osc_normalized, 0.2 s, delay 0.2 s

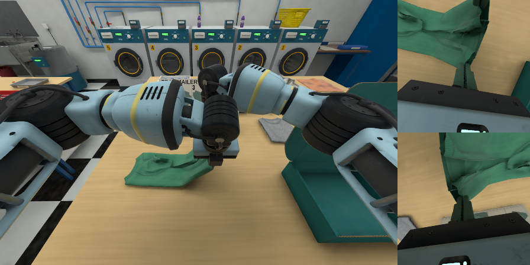R 578 -46 162, -7 -2 -100, 0 100 -2, 2. L 445 -44 162, 25 -2 -97, -1 -100 2, 3. Base. Head 0 42. Camera 190 0 514, 74 0 -67, 0 -100 0

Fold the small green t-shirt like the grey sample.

[0.001, 0.014, 0.008, 0.000, 0.000, 0.000, 1.00, -0.001, 0.019, 0.008, -0.004, -0.003, 0.001, 0.94, 0.000, 0.000, 0.000, 0.000, 0.000]
